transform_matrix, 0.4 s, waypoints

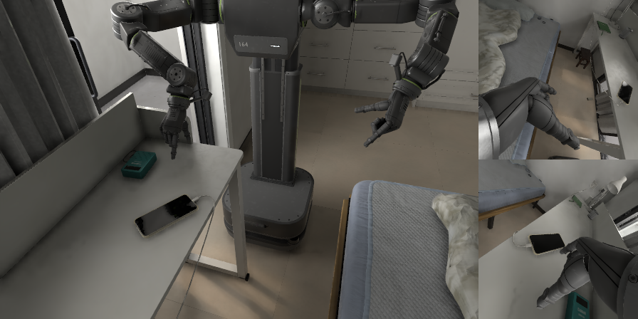R 551 -123 877, -1 0 -100, 100 0 -1, 61, tips 13 -11 103, 13 89 104, 5 37 63, -9 34 56, -18 33 50. L 472 371 973, -1 -80 -60, -82 -34 46, 61, tips 13 11 103, 13 -89 104, 5 -37 62, -8 -34 56, -18 -32 50. Camera 1217 327 1414, -74 -29 -61, -33 94 -6
right matrix: 0.002 1.000 -0.005 0.551 1.000 -0.002 -0.001 -0.123 -0.001 -0.005 -1.000 0.877; gripper: 0.061; thumb: 0.013 -0.011 0.103; index: 0.013 0.089 0.104; middle: 0.005 0.037 0.063; ring: -0.009 0.034 0.056; little: -0.018 0.033 0.050
left matrix: 0.569 -0.822 -0.006 0.472 -0.499 -0.340 -0.797 0.371 0.654 0.456 -0.604 0.973; gripper: 0.061; thumb: 0.013 0.011 0.103; index: 0.013 -0.089 0.104; middle: 0.005 -0.037 0.062; ring: -0.008 -0.034 0.056; little: -0.018 -0.032 0.050

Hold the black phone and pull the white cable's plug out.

right matrix: 0.002 1.000 -0.004 0.552 1.000 -0.002 0.001 -0.123 0.001 -0.004 -1.000 0.877; thumb: 0.013 -0.010 0.103; index: 0.014 0.089 0.104; middle: 0.005 0.036 0.063; little: -0.018 0.032 0.051
left matrix: 0.874 -0.485 0.035 0.456 -0.024 -0.115 -0.993 0.268 0.486 0.867 -0.112 0.817; thumb: 0.013 0.010 0.103; index: 0.014 -0.089 0.104; middle: 0.005 -0.036 0.063; ring: -0.009 -0.034 0.056
